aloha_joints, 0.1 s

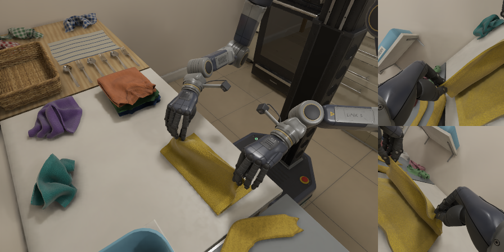R joints 13 19 -33 86 34 -35 -24, 589 1 860, 45 31 -84, 68 48 55, 0, tips 13 43 124, 22 50 125, 1 51 126, -12 47 122, -27 49 109. L joints 76 39 -105 106 -20 -45 60, 551 218 868, 54 7 -84, -84 0 -54, 0, tips 17 -42 124, 22 -52 126, 6 -52 126, -13 -47 121, -28 -49 109. Torso joints 558. Base. Camera 853 434 1415, -39 -58 -71, -83 56 0
[1.332, 0.679, -1.839, 1.858, -0.348, -0.791, 1.041, 0.00, 0.017, -0.042, 0.124, 0.022, -0.052, 0.126, 0.006, -0.052, 0.126, -0.013, -0.047, 0.121, -0.028, -0.049, 0.109, 0.223, 0.334, -0.578, 1.507, 0.590, -0.609, -0.424, 0.00, 0.013, 0.043, 0.124, 0.022, 0.050, 0.125, 0.001, 0.051, 0.126, -0.012, 0.047, 0.122, -0.027, 0.049, 0.109, 0.558, 0.000, 0.000, 0.000]

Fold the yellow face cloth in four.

[1.459, 0.615, -1.954, 1.852, -0.504, -0.715, 1.102, 0.00, 0.022, -0.085, 0.097, 0.018, -0.023, 0.111, 0.005, -0.039, 0.119, -0.013, -0.047, 0.121, -0.028, -0.049, 0.109, 0.258, 0.265, -0.600, 1.514, 0.664, -0.528, -0.535, 0.00, 0.022, 0.086, 0.097, 0.017, 0.024, 0.111, 0.005, 0.038, 0.118, -0.012, 0.047, 0.122, -0.027, 0.049, 0.109, 0.558, 0.000, 0.000, 0.000]
